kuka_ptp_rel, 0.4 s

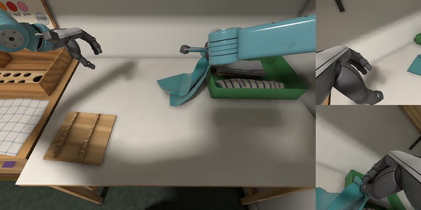R joints 118 31 -120 104 36 -75 116, 645 -179 207, 42 -5 -91, 84 -37 41, 0, tips 14 41 123, 19 57 125, 4 56 125. L joints 83 58 -67 103 70 -49 48, 603 211 222, 12 -43 -89, -98 9 -17, 53, tips 15 -13 124, 21 -81 125, 4 -81 125. Torso joints 252. Base. Head 0 52. Camera 166 0 520, 62 0 -78, 0 -100 0

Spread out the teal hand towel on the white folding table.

R: PTP_REL {A1 2.63, A2 -1.68, A3 2.16, A4 -0.25, A5 1.60, A6 -1.60, A7 -0.58}
L: PTP_REL {A1 -0.06, A2 0.00, A3 -0.02, A4 0.00, A5 -0.04, A6 0.05, A7 0.01}
L: GRIP(52.8)
